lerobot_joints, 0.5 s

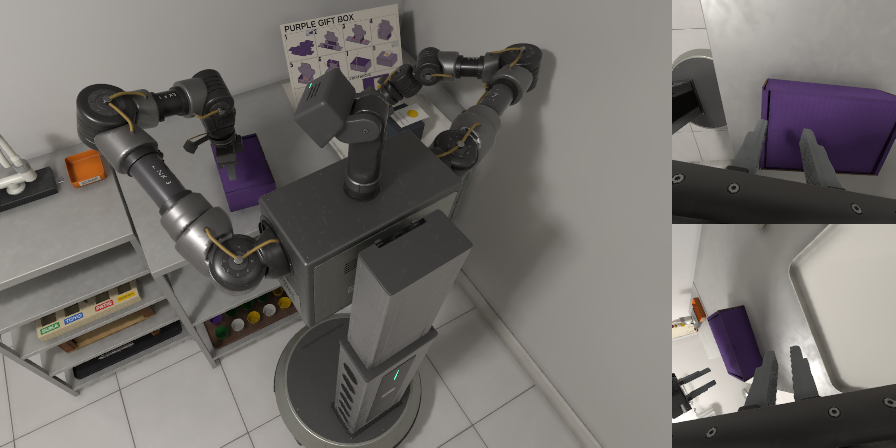R joints 105 73 -116 121 -33 11 -20, 485 -296 126, 32 65 -69, -20 -67 -72, 16. L joints 113 18 -109 111 -70 15 74, 482 113 146, 3 -3 -100, 94 -33 4, 38. Torso joints 720. Base. Camera -370 346 1091, 47 -33 -82, -54 -84 3
{"right_j1.pos": 104.8, "right_j2.pos": 73.1, "right_j3.pos": -115.8, "right_j4.pos": 120.7, "right_j5.pos": -33.4, "right_j6.pos": 10.9, "right_j7.pos": -20.4, "right_grip.pos": 15, "left_j1.pos": 113.0, "left_j2.pos": 17.8, "left_j3.pos": -108.5, "left_j4.pos": 111.2, "left_j5.pos": -69.7, "left_j6.pos": 14.6, "left_j7.pos": 73.6, "left_grip.pos": 35, "t1.pos": 719.8, "forward.pos": 0.0, "left.pos": 0.0, "turn_left.pos": 0.0}

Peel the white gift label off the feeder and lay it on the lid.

{"right_j1.pos": 101.7, "right_j2.pos": 100.6, "right_j3.pos": -115.8, "right_j4.pos": 118.1, "right_j5.pos": -29.0, "right_j6.pos": 26.0, "right_j7.pos": -32.9, "right_grip.pos": 21, "left_j1.pos": 114.6, "left_j2.pos": 14.8, "left_j3.pos": -110.4, "left_j4.pos": 108.7, "left_j5.pos": -69.5, "left_j6.pos": 18.0, "left_j7.pos": 81.3, "left_grip.pos": 35, "t1.pos": 718.3, "forward.pos": 0.0, "left.pos": 0.0, "turn_left.pos": 0.0}
